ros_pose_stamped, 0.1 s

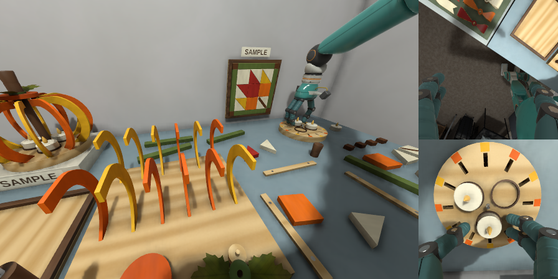R 292 -725 24, 0 1 -100, 46 89 1, 54, tips 0 -37 146, 12 35 147, -12 35 146. L 299 371 316, 0 0 -100, 0 -100 0, 126, tips 0 75 145, 12 -74 147, -12 -74 147. Base. Head -46 29. Camera 171 -65 234, 61 -63 -48, -72 -70 0
right_pose: {position: {x: 0.2917, y: -0.7254, z: 0.0238}, orientation: {x: 0.235, y: 0.972, z: 0.007, w: 0.001}}
right_gripper: {position: 0.0544}
right_thumb: {thumb_x: 0.0000, thumb_y: -0.0365, thumb_z: 0.1457}
right_index: {index_x: 0.0115, index_y: 0.0351, index_z: 0.1466}
right_middle: {middle_x: -0.0115, middle_y: 0.0348, middle_z: 0.1464}
left_pose: {position: {x: 0.2992, y: 0.3706, z: 0.3163}, orientation: {x: 1.000, y: 0.001, z: 0.002, w: 0.001}}
left_gripper: {position: 0.1261}
left_thumb: {thumb_x: 0.0000, thumb_y: 0.0751, thumb_z: 0.1454}
left_index: {index_x: 0.0115, index_y: -0.0740, index_z: 0.1466}
left_middle: {middle_x: -0.0115, middle_y: -0.0740, middle_z: 0.1466}
base: {forward: 0.0000, left: 0.0000, turn_left: 0.000}
head: {pan: -0.799, tilt: 0.499}

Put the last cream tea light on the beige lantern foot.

right_pose: {position: {x: 0.2918, y: -0.7254, z: 0.0497}, orientation: {x: 0.235, y: 0.972, z: 0.007, w: 0.001}}
right_gripper: {position: 0.0551}
right_thumb: {thumb_x: 0.0000, thumb_y: -0.0364, thumb_z: 0.1459}
right_index: {index_x: 0.0115, index_y: 0.0359, index_z: 0.1466}
right_middle: {middle_x: -0.0115, middle_y: 0.0352, middle_z: 0.1464}
left_pose: {position: {x: 0.2994, y: 0.3708, z: 0.3163}, orientation: {x: 1.000, y: 0.001, z: 0.002, w: 0.001}}
base: {forward: -0.0003, left: -0.0001, turn_left: 0.000}
